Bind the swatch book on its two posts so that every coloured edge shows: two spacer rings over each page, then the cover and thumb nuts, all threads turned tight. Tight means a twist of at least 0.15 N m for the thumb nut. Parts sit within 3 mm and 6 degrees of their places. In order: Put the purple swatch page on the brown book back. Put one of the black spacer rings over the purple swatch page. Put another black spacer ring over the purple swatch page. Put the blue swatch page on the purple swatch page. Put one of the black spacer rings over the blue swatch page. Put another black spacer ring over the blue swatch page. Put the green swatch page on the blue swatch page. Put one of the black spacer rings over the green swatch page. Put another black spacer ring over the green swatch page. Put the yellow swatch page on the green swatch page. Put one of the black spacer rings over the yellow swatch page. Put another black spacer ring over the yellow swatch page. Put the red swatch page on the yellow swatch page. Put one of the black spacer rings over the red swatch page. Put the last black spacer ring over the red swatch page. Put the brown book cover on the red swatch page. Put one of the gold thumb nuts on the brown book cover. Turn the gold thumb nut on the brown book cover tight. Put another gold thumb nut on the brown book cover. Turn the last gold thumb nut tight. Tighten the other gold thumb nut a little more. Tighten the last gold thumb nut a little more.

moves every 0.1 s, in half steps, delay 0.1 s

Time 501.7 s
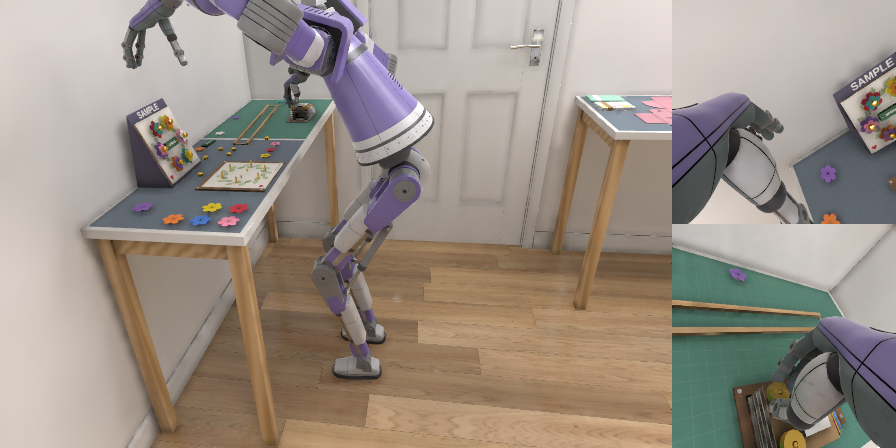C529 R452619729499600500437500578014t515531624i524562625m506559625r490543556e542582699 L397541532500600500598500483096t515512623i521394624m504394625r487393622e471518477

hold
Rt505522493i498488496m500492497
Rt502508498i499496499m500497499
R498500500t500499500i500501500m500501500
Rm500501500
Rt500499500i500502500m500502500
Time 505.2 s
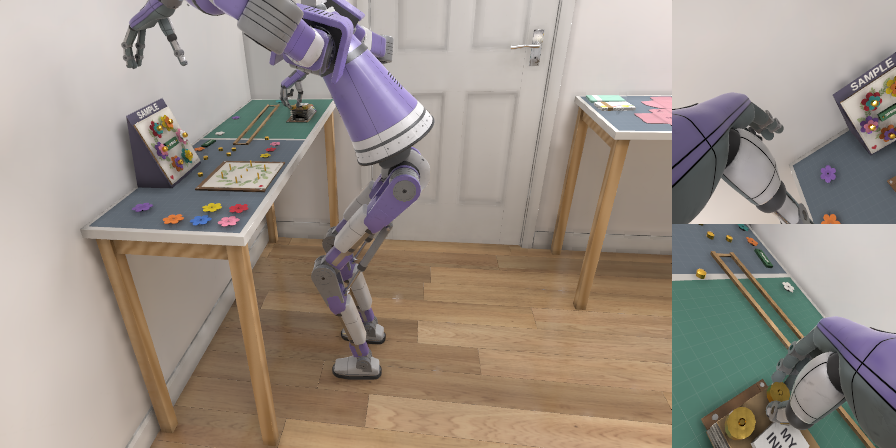C529 R451619729500600500405500468019t515528624i524562626m507562626r490540566e540567709 L397541532500600500598500483096t515512623i521394624m504394625r487393622e471518477

Rt503528489i498489495m499490494r500500497
R500500502t503529489i498487495m499488494
Ri498486495m499487494r500500497
Ri497485495r500500497
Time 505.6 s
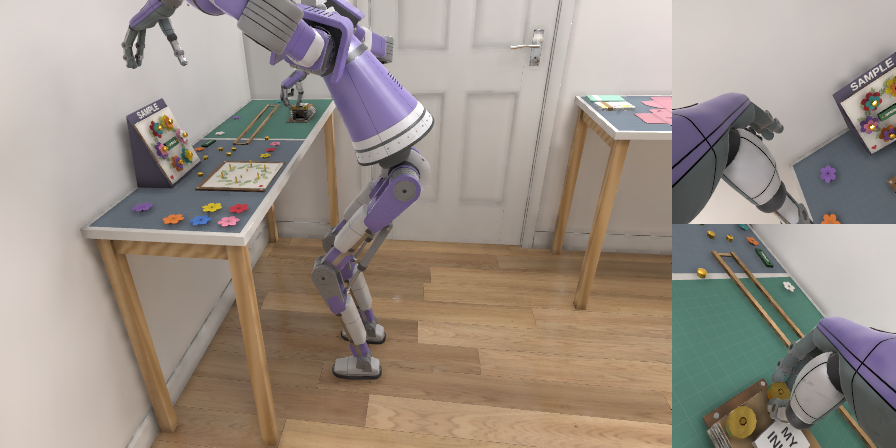C529 R452619729500600500405500468016t516531623i524561625m506562625r490540564e540567708 L397541532500600500598500483096t515512623i521394624m504394625r487393622e471518477

hold
Rt502527489r500500497
R500500502
Rt501527489r500501497
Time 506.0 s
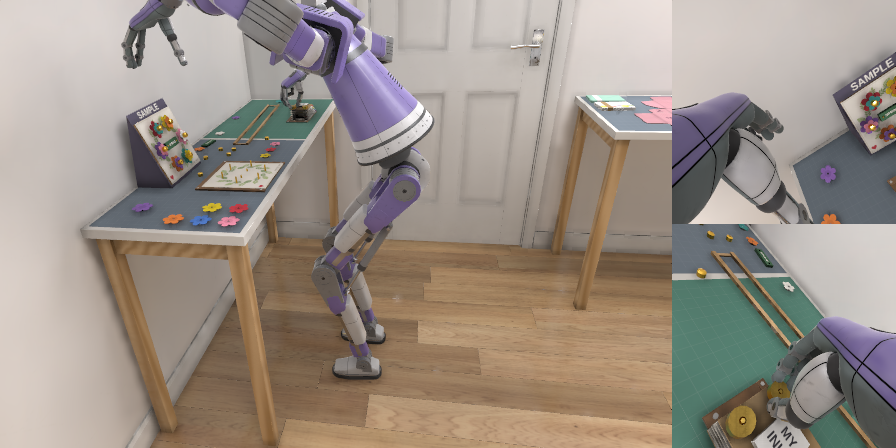C529 R452619729500600500405500468015t516531624i524562625m505561624r490540559e540567708 L397541532500600500598500483096t515512623i521394624m504394625r487393622e471518477

hold
hold
Rt501526490i497484494m501488495r500501499
hold
R500502500
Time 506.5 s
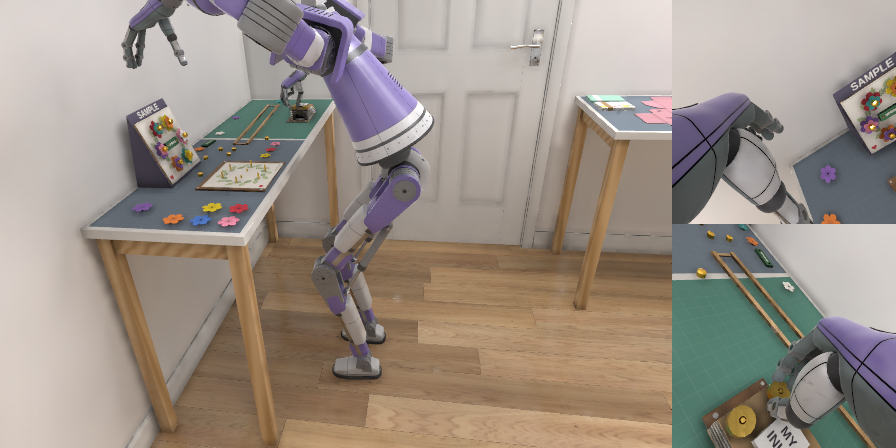C529 R452619729500600500405500468015t516531624i524562626m505561624r490541557e540567708 L397541532500600500598500483096t515512623i521394624m504394625r487393622e471518477

Ri498484494r499501499
R500502502
hold
R502502500500508500500
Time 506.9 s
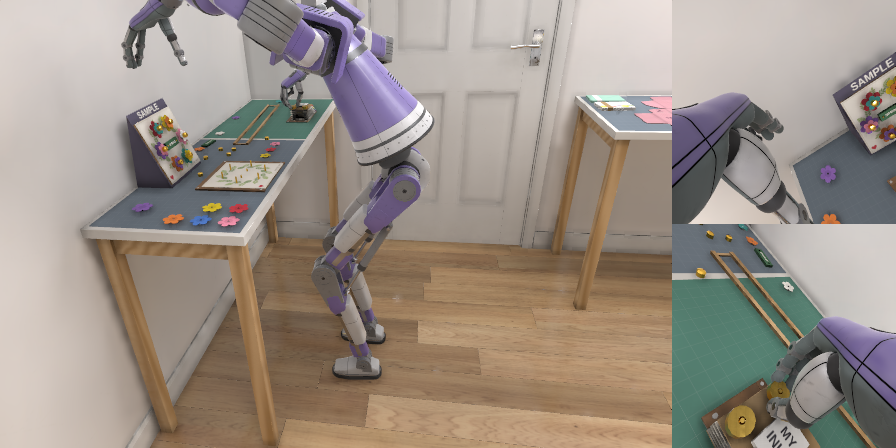C529 R452619729500600500405500468015t516531624i524561625m506561625r489543556e540567709 L397541532500600500598500483096t515512623i521394624m504394625r487393622e471518477

R502502500500522500500
R500502500498532500500
R500502502500536500500
R500502502500538500500
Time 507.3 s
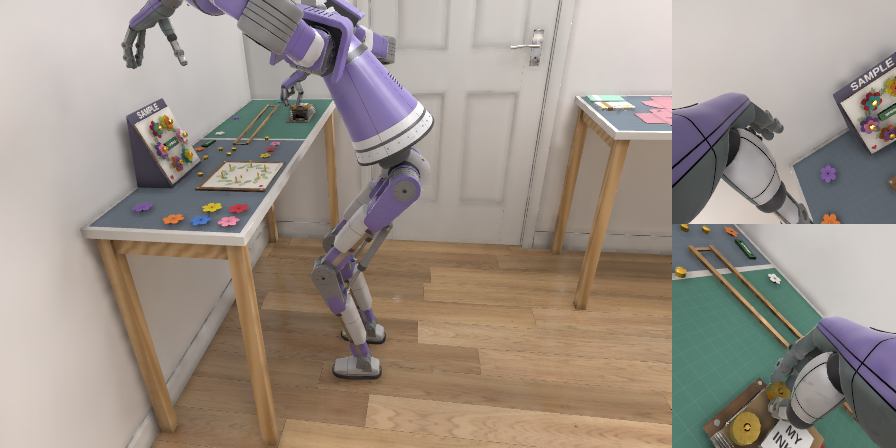C529 R452619729500600500401500485014t514531624i525561625m506561625r489543556e542568707 L397541532500600500598500483096t515512623i521394624m504394625r487393622e471518477

R500502502500538498500
R500502502500538500500
R500502502500538500500t507526490m499486494
R500502504500538500500
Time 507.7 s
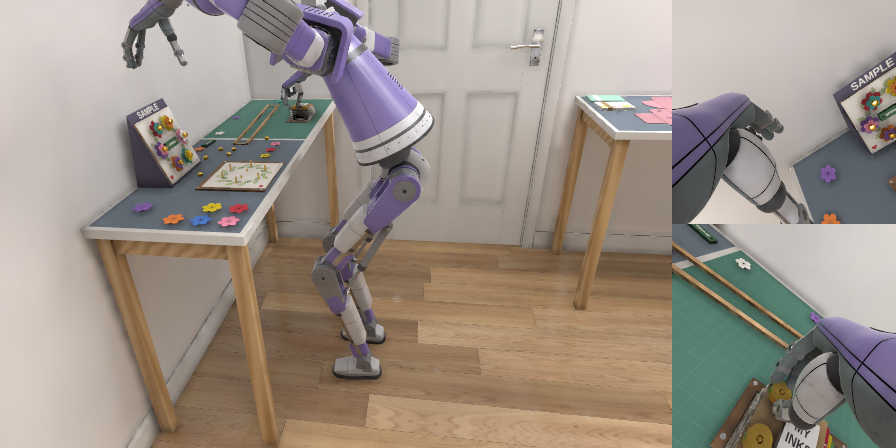C529 R452619729500600500401500511014t510532623i525559625m507562625r489543556e545568704 L397541532500600500598500483096t515512623i521394624m504394625r487393622e471518477

R500502504500538500500t511526490
R502500504500534500500
R502500504500524498500t514526490m499485493
R500502502500518498500
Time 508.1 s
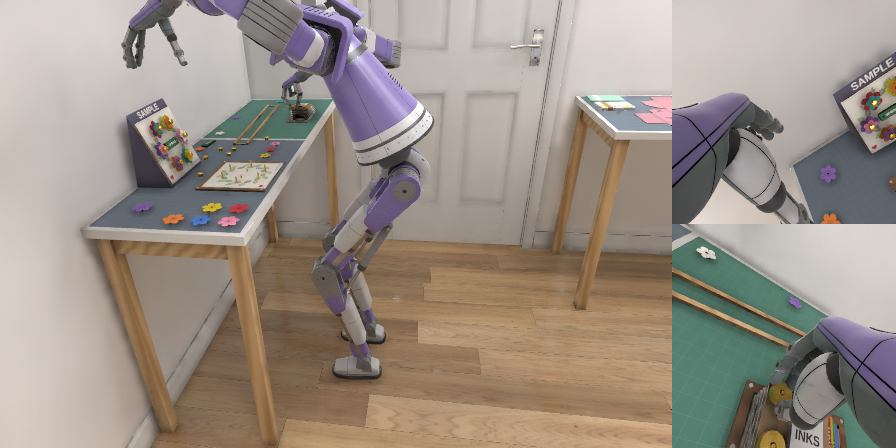C529 R451619729500600499406500533013t508532623i525559625m507562625r489543556e547570702 L397541532500600500598500483096t515512623i521394624m504394625r487393622e471518477

R500502502500516500500t515527490
R500500500500496500500
Rt516527489
hold
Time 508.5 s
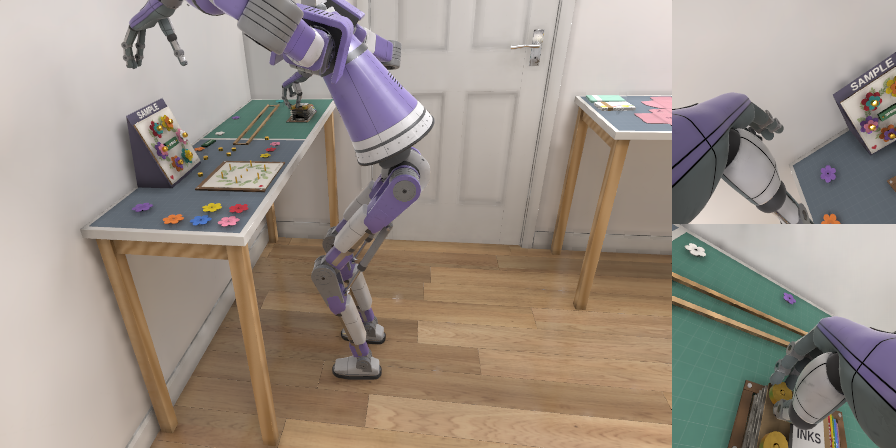C529 R451619729500600500407500537013t510532623i525559625m507562625r489543556e547571702 L397541532500600500598500483096t515512623i521394624m504394625r487393622e471518477

hold
Rt515528488i496486494
hold
R500500500t511519494i497491497m499490496
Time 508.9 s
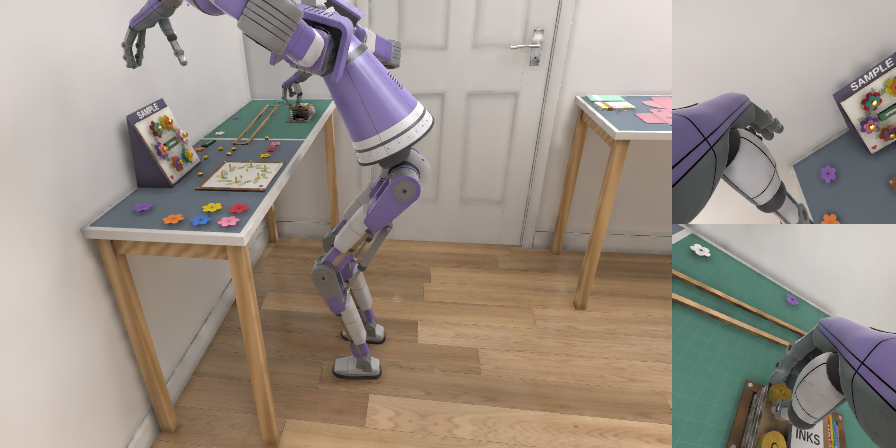C529 R451619729500600500407500536014t511531624i525559625m507562625r489543556e547571702 L397541532500600500598500483096t515512623i521394624m504394625r487393622e471518477

Rt502505499i499498499m500497499
Rt499500500i500501500m500501500
Rt500499500i500501500m500501500
Rt501498500i500502500m500501500
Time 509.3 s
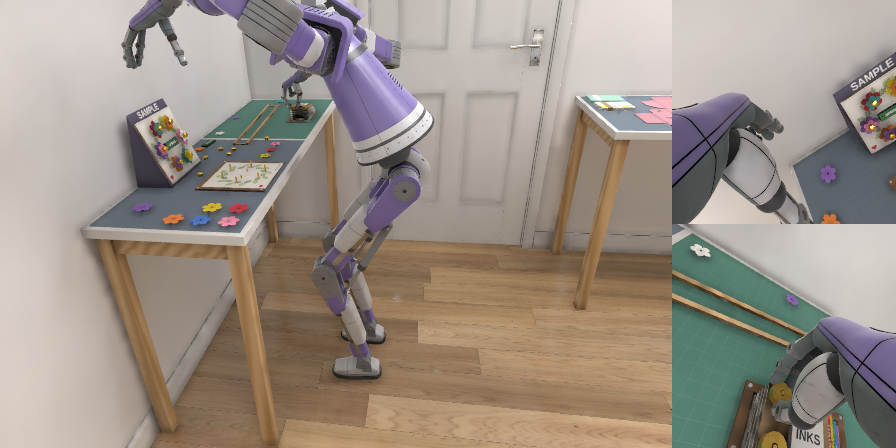C529 R451619729500600500407500536017t510530624i525560625m507564625r489543556e547571702 L397541532500600500598500483096t515512623i521394624m504394625r487393622e471518477

Rt501498500i500502500m500502500
Rt502494500i500508500m500507500r500499502
Rt503494500i500510500m500508500r501498506
Ri499508500m500505500r501497507
Rt502498500i499503500m500501500r501498506
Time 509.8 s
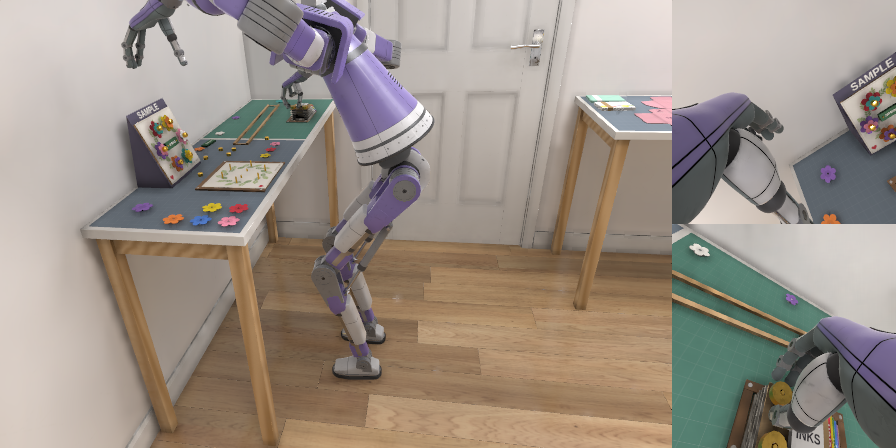C529 R451619729500600500407500537029t512524624i525568625m507570625r490542558e547571702 L397541532500600500598500483096t515512623i521394624m504394625r487393622e471518477

Rr500500504
Rt501500501r500500503
R500498500
Ri499500500m499500500r500500501
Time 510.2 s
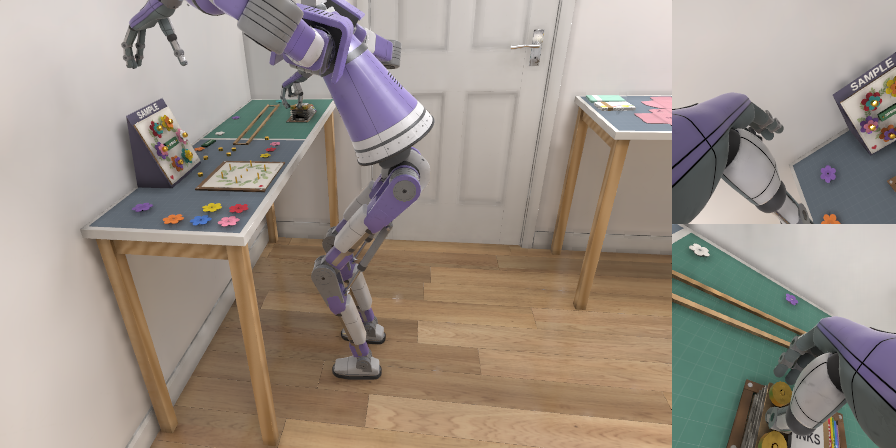C529 R451619729500600500407500537034t514522624i524571625m507571625r490540565e547571702 L397541532500600500598500483096t515512623i521394624m504394625r487393622e471518477

R500492500
R500474500
R500452500
R502434500
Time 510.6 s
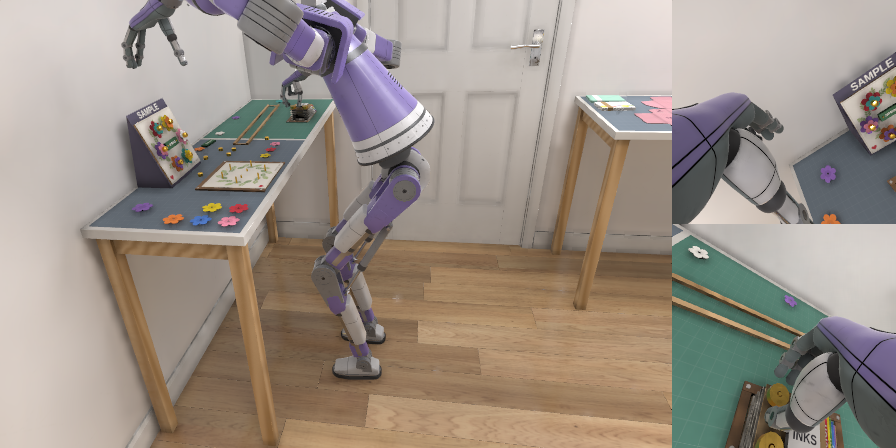C529 R451617729500600500407500537033t514523625i523571625m506571625r490540566e547570702 L397541532500600500598500483096t515512623i521394624m504394625r487393622e471518477

R508424499
R522424496
R537432494
R555446490
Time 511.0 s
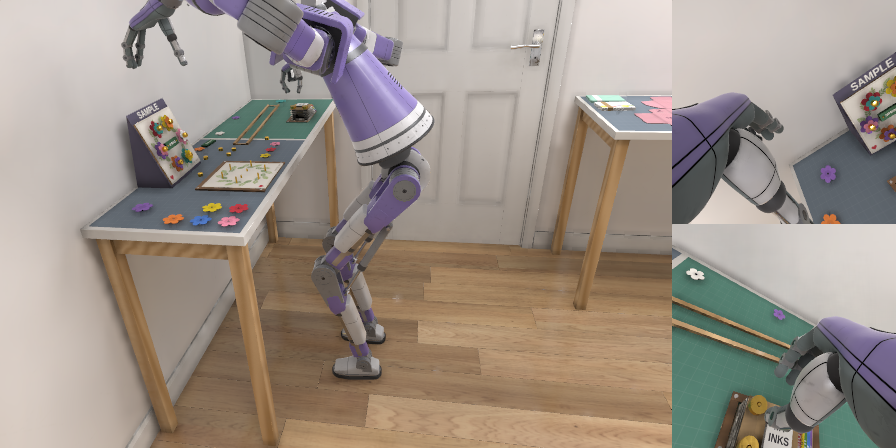C529 R453604729500600500407500537033t514523625i523571625m506571625r490540566e548568703 L397541532500600500598500483096t515512623i521394624m504394625r487393622e471518477

R564460488
R559474490
R545486493
R524494496
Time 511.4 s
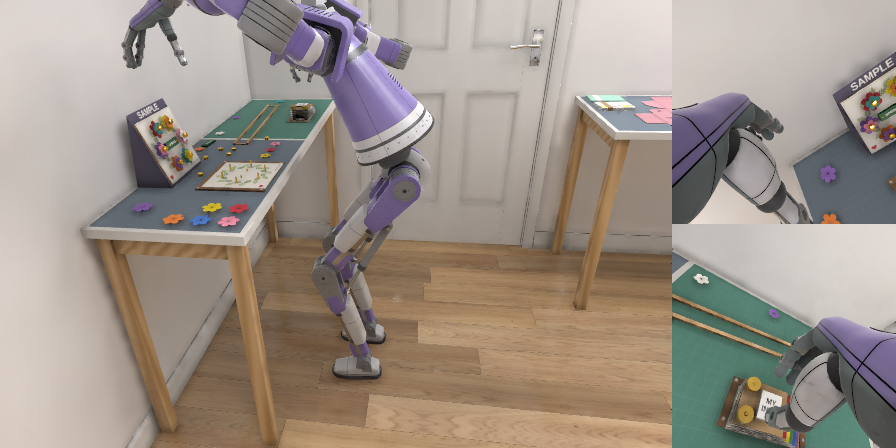C529 R466592726500600500407500537033t514523625i523571625m506571625r490540566e554570695 L397541532500600500598500483096t515512623i521394624m504394625r487393622e471518477

hold
hold
hold
hold
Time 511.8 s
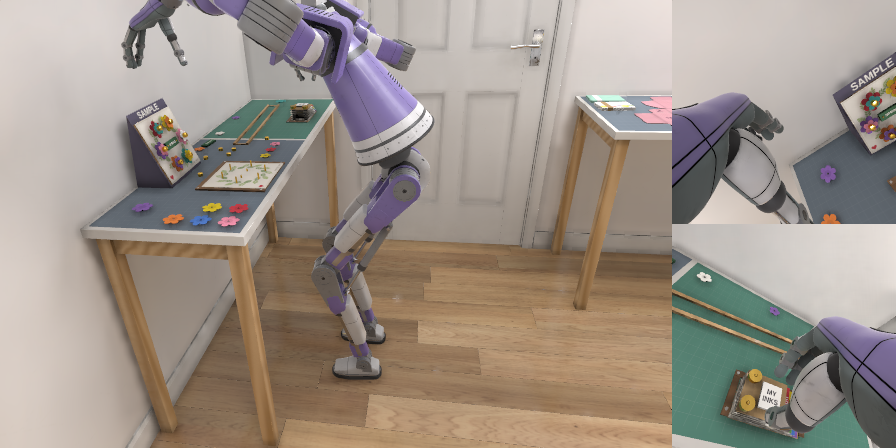C529 R469592726500600500407500537033t514523625i523571625m506571625r490540566e556570693 L397541532500600500598500483096t515512623i521394624m504394625r487393622e471518477

hold
hold
hold
hold
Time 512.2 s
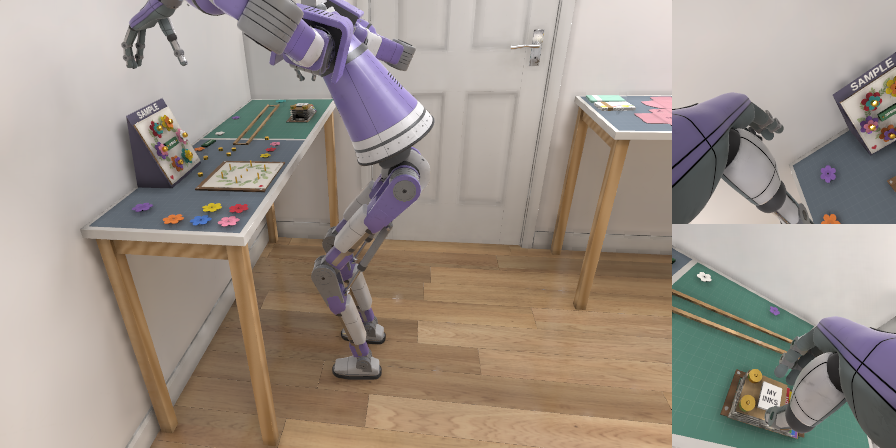C529 R469592726500600500407500537033t514523625i523571625m506571625r490540566e556570693 L397541532500600500598500483096t515512623i521394624m504394625r487393622e471518477

hold
hold
hold
